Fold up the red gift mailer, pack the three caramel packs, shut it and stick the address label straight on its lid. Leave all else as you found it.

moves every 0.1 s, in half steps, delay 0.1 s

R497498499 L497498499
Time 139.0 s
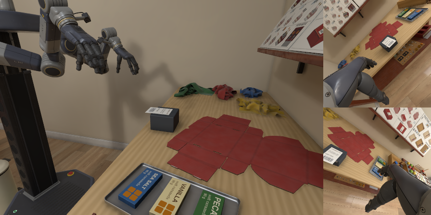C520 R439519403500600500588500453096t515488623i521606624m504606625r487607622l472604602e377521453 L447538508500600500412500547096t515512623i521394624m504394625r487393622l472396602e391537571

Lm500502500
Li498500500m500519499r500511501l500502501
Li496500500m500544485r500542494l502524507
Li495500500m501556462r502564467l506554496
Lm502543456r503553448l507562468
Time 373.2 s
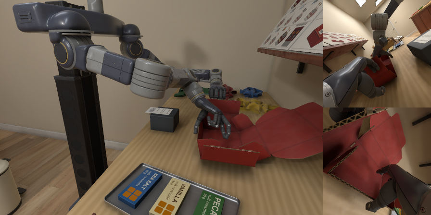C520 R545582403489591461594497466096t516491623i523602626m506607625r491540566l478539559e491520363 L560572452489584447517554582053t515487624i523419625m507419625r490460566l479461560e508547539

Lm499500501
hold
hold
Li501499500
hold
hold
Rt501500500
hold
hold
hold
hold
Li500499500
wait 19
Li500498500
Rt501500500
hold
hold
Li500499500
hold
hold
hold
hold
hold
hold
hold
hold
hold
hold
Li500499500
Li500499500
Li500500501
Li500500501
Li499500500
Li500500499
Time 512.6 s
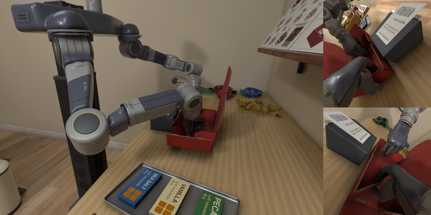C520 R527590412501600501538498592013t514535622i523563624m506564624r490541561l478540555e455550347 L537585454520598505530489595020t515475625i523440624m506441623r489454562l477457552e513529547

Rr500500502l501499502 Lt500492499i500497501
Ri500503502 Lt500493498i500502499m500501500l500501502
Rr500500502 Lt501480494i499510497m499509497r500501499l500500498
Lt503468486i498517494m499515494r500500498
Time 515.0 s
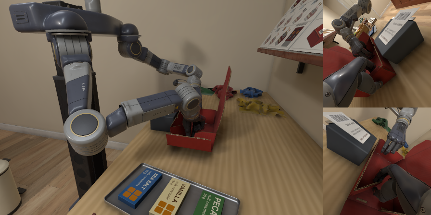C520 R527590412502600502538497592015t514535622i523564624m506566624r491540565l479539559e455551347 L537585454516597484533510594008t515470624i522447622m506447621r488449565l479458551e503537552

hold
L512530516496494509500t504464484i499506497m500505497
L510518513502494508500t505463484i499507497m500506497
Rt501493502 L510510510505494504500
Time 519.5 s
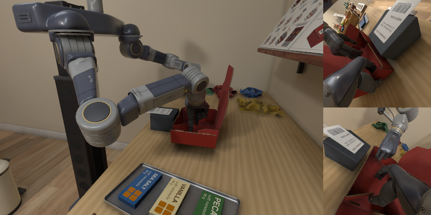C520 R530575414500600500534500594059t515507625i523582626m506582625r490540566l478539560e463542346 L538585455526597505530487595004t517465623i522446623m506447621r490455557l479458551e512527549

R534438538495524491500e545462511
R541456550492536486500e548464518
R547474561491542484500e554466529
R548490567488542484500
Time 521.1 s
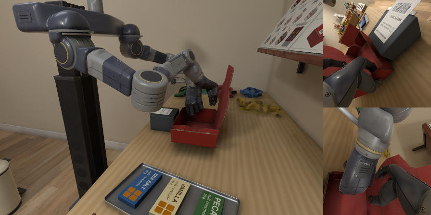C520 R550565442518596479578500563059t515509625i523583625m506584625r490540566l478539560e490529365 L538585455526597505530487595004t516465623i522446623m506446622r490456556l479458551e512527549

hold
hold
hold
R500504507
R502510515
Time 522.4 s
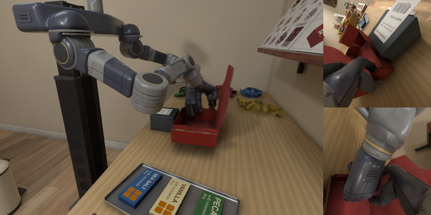C520 R550571445518596479578499563060t515509625i523584625m506584625r490540566l478539560e490531367 L538585455526597505530487595004t516464623i522446623m506446622r490456556l479458551e512527549

R498512497i501499500
hold
Ri501498500
R497508495i501498500
Ri501497501
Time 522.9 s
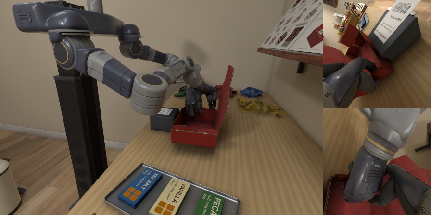C520 R551571445519596480578498563060t515509625i524586625m506584625r490540566l478539560e489532367 L538585455526597505530487595004t516465623i522446623m506446622r490456556l479458551e512527549

R497512495
R496516493
R497520490i500496500
R497522490
R497524490 Lt500468484m500504499
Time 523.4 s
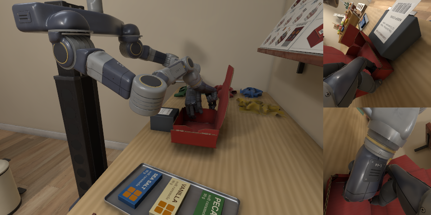C520 R551572445520596481577497563060t515509625i524586625m506584625r490540566l478539560e489532367 L538585455526596505530487595004t516464623i522446623m506446622r490456556l479458551e512527549

R497526490i501495501
Ri501494501m501501500
hold
Ri501493501
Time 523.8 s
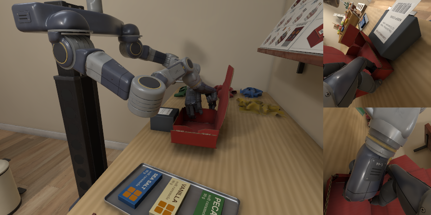C520 R550572445521596482577496564060t515509625i524586625m506583625r490540566l478539560e488533366 L538585455526596505530487595004t516464623i522445623m506446622r490456556l479458551e512527549

Rm501501501
Lt499470486i499509496m500503499
Ri500492501m500502501 Lt498474488i500507497m500501500
Lt498477490i500505498m500500501
Ri500492501 L497504499t497479491i500504498m500499501
Lt497480492i499503499m500499501
Ri500491501 Lt497482493
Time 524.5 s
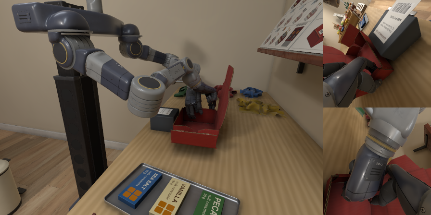C520 R551572445521596482577495564060t515509625i524585625m506583625r490540566l478539560e488533366 L538585455526596505530487595005t515465623i523445623m506445623r490456556l479458551e512527549

Rm501503500 L497502499
Lt497483494i500503499
Ri500491500 L500504500t497484494
hold
Ri500490500m500503500
Lt497486495i500502499m500499500
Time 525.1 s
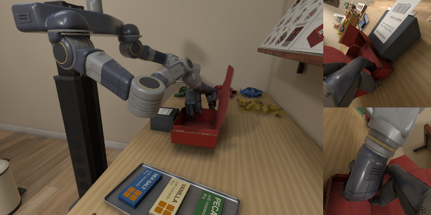C520 R551572445521596482577495564060t515509625i524585626m506583625r490540566l478539560e488533366 L538585455526597505530487595006t515465623i523444623m506444624r490456556l479458550e512527549

Lt497489496i500501500m500498500
Rm500504501 L500502500t497491497i500499500m500497501
Ri501489500 Lt497492497m500499499
Rm501504501 Lt497494498i500499500m500499500
L500502500
Lt498495498
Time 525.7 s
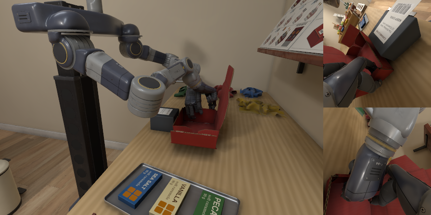C520 R551572445521596482577495563060t515509625i524585626m506583625r490540566l478539560e488533366 L537585455526597505530487595008t514465624i523442624m506442623r490456556l479458550e512527549

Lr500501500
Rm500505501
Ri500489500 Lt499494499l500500501
L501502502
Lr500501501
Li500502500
R495524491i499488499
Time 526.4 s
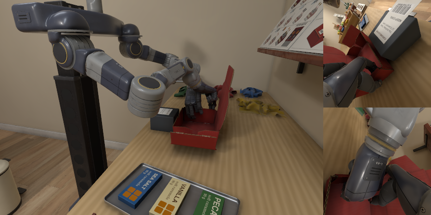C520 R551572445521596482577495563060t515509625i524585625m506583625r490540566l478539560e488533366 L537585455526597505530487595009t514465624i523441624m506442624r490456556l478458551e512527549

R496512493m500506501 Lt500495498
R497498495
R497486495
R495478496
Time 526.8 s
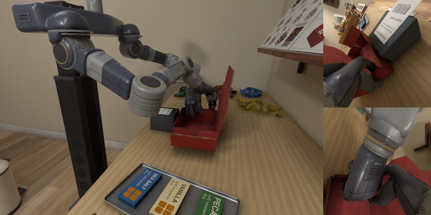C520 R551571444519596480578497563060t515509625i524584625m506584626r490540566l478539560e489532366 L537585455526597505530487595010t514466624i524442624m506442624r490456556l478458551e512527549

R496484498m500499500
R497492499i500504501m500496499 Lt501493498r500501501
Ri500509501
Ri501510501
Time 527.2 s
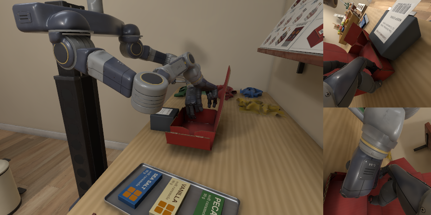C520 R550568444518596479578500563056t515509625i523574625m506587626r490540566l478539560e490530367 L538585455526597505530487595010t514467624i524442624m506442624r490456556l478458551e511527549

Rm500499500
Ri500503500m500499500
Lt502487496i499505498m500503499r500501502l501501501
R498500497 Lt503480493i498509497m500507497
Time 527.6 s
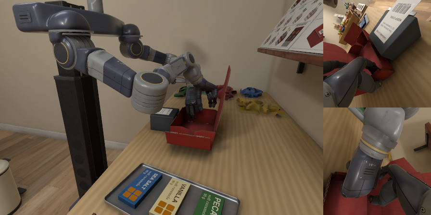C520 R550568444517596479578500563060t515509625i524583626m506584625r490540566l478539560e490530367 L538585455526597505530487595010t514467624i524442624m506442624r490456556l478458551e511527550

Lt503477491i498510496m499508496r500501501
Lt503477491i498509496m499506497r500501500l500499500
Li498510496
R497500499 Lm500505498l500499499
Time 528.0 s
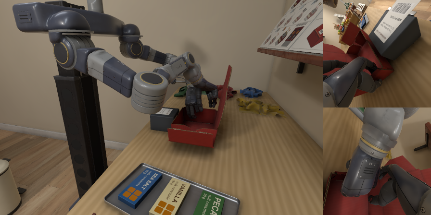C520 R550568443517596479578500563060t515509625i523584626m506584625r490540566l478539560e490530366 L538585455526596505530487595005t515464623i523444624m506445623r490457556l479459552e511527550

Lt503478491
hold
hold
R498506501
R498512501
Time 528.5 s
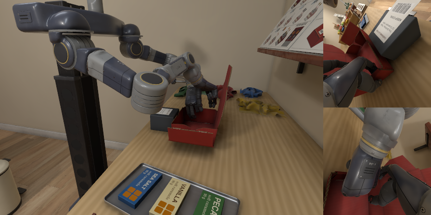C520 R550568443517596479578500563060t515509625i523584626m506584625r490540566l478539560e490531366 L538585455526597505530487595004t515464624i522445624m506445623r490457556l478458551e511527550

R499514498
R498514497e498500497 Lm500504499
R497518495
R497522495i501500500
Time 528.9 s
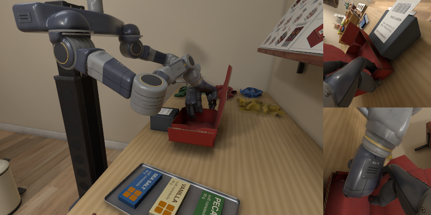C520 R550570444518596479577499563060t515509625i523584625m506584625r490540566l478539560e489531366 L538585455526597505530487595004t515464624i522445624m506445623r490457556l478458551e511527549

R499520494
Ri501496500
hold
Ri501495501
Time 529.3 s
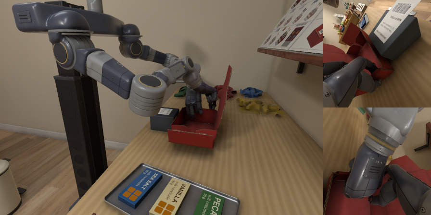C520 R550572444519596480577497563061t515509625i524587625m506584625r490540566l478539560e489532366 L538585455526597505530487595004t515464624i522445624m506445623r490456556l478458551e512527549

R496510493
R497502495i500494501
R497492495
R497486495i500493500
R497486495
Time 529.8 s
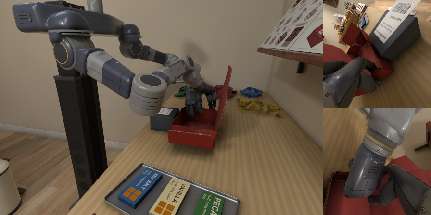C520 R550571443518596480577499563061t515509625i524586626m506584625r490540566l478539560e489531366 L538585455526597505530487595004t515464624i522445624m506445623r490456556l478458551e512527549

R497496495i500496500 Lt504477491i499510496m500503499
R498504497i499500500
R498510497i499503500
R497514495i500504500
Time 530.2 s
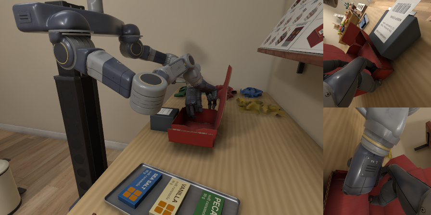C520 R550570443518596479578500563058t515509625i524580626m506584625r490540566l478539560e489531366 L538585455526597505530487595004t515464624i523445624m506445623r490457556l478458551e512527549

R497516495i500504500
R495516496i501505500
R495516496
R496512498i501506500
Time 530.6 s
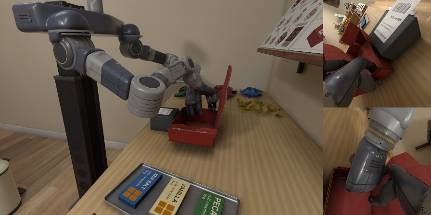C520 R550573441518596479578500563058t515509625i523581625m506584625r490540566l478539560e488533365 L538585455526597505530487595004t515464624i523445624m506445623r490457556l478458551e511527550

R497510499
Ri502506500
hold
hold
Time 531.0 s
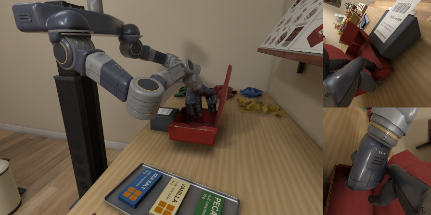C520 R549574441518596479578499563059t515509625i523583626m506584625r490540566l478539560e487534364 L538585456526597505530488595004t515464624i523445624m506445623r490457556l478458551e511527550

R499490503i502505499
R499478503
R500470507
R499472510e513478506
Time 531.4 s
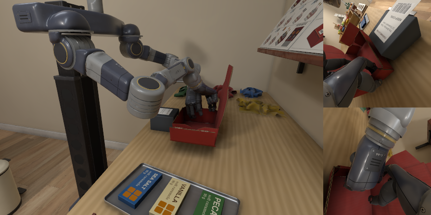C520 R550572441518596479578500563060t515509625i524585625m506584625r490540566l478539560e488533365 L538585456525597505530488595004t515464624i523445624m506445623r490457556l478458551e511527550

R502486511i500499501 Lt504477491i498511495m500502500
R503500512i499497501
R501506509
R499510503i499498500
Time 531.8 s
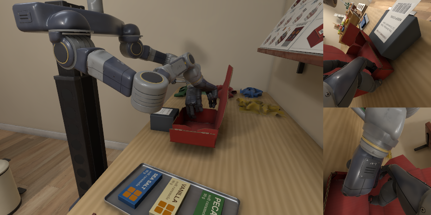C520 R550569444517596479578500563061t515509625i525586625m506584625r490540566l478539560e490530367 L538585455526597505530487595004t516464624i523445624m506445624r490457556l478458551e511527550

R498512497
R496512493
R496514489i500499500
R496520489
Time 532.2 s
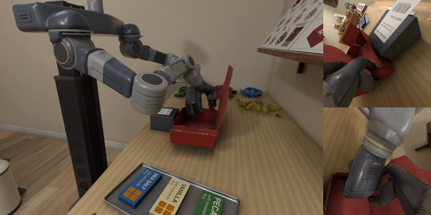C520 R550571444518596479577499563060t515509625i524585625m506584625r490540566l478539560e489531367 L538585455526597505530487595004t516464624i523445624m506445624r490457556l478458551e511527549

Ri500497500
R498518489
Ri500495501
hold
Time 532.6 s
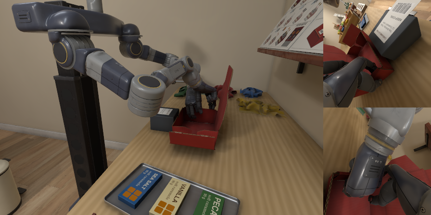C520 R550571444520596481577497564061t515509625i523587625m506584625r490540566l478539560e488533365 L538585455526596505530487595005t516464624i523445624m506445624r490457556l478458551e512527549

Ri500494501
R498522489
R496526486i500494501
R495530484i500493501
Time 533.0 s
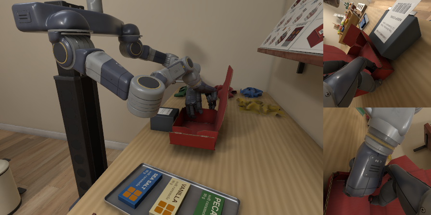C520 R550571443520596482577496564061t515509625i523586625m506584625r490540566l478539560e488533365 L538585455526596505530487595005t516464624i523445624m506445624r490456556l478458551e512527549

R497534483
Ri501491501
Ri501490501
Ri501489500 Lt505477491
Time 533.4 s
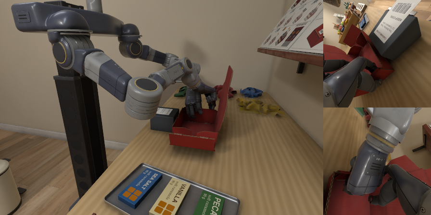C520 R550571443522596483576494564062t515509625i524588625m506584625r490540566l478539560e487534364 L538585455526596505530487595005t515464624i523445624m506445624r490456556l478458551e512527549

R499534487
Ri500488500 Lt505479491m499501499
Lt504482493i498509496m499500500
Ri500487501 Lt504484494i498508497m500499500
Lt504485494i499507497
Ri500486501 Lt504486495i499506497m500499500
Lt504487496i499506498
Ri500486500 Lt503489496i499504498m500502498
Ri500486500 Lt503490497i500503499m500502499
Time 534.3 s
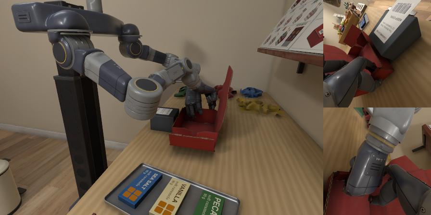C520 R550571443522596483576493564061t515509625i524586626m506584625r490540566l478539560e486534364 L538585455526596505530487594006t516464624i523444624m506443624r490456556l478458551e512527549

Ri500485500 Lt502492498i500501500m500500499
Lt502494498m500498501
Ri500485499 Lt502495498i500501500m500497501r500501501l500500501
Lt501496499i500499500m500499501r500501502l501501502
Ri500484499 Lm500499500r500502503
Lt501497499l501501503
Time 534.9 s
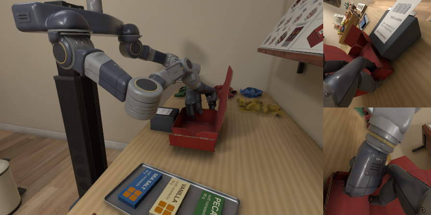C520 R550572443522596483576493564061t515509625i524585625m506584625r490540566l478539560e486534364 L538584455526596505530487595009t516465624i523442625m506442624r490456556l478459552e512527549

Lt501497499r500502504
Ri500484500
Ri500483500 Lt500498500m500500501l501501502
Lr500501504
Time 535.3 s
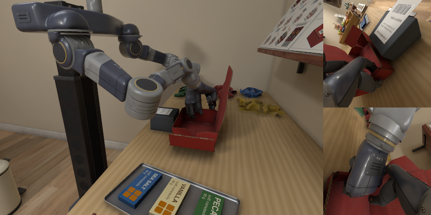C520 R550571443522596483577493564060t515509625i524585625m506584625r490540566l478539560e487534364 L538584455526596504530488595010t516465624i523441625m506441624r490458558l478459554e512527549

R495532484 Lt500496499i500502499m500501500
R496530486 Lt501491498i499505499m500503499r500500502
R497528488i500482499 Lt501489497i499506498m500504498r500499500l500499498
R498520492 Lr500499499
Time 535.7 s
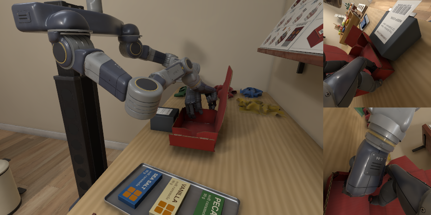C520 R550571443522596483577494564060t515509625i524585626m506584625r490540566l478539560e487534364 L538584455526596504530488595008t516465624i523442625m506443624r490458558l479460555e512527549

R497512495 Lt501489497i500505499m500503499r500500498
R496500498 Li500505499r500500499l500499498
R494484497 Lr500500499
R482464485i499486498e507472492 Lt501488496m500501500l500499498
